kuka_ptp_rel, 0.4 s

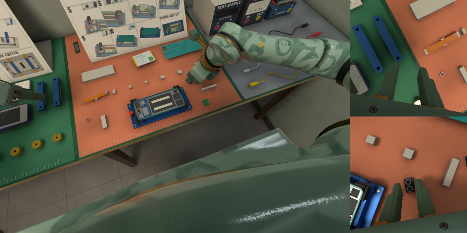R joints 54 57 -62 124 -154 85 5, 466 -204 29, 36 22 -91, 55 -84 1, 21. L joints 114 66 -115 117 -112 61 -4, 506 263 114, 32 -27 -91, -64 -77 0, 30. Torso joints 271. Base. Camera 150 -21 480, 38 -15 -91, -36 -93 0

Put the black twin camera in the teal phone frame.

R: PTP_REL {A1 -0.72, A2 -0.73, A3 -0.32, A4 -1.16, A5 -0.63, A6 -0.95, A7 0.05}
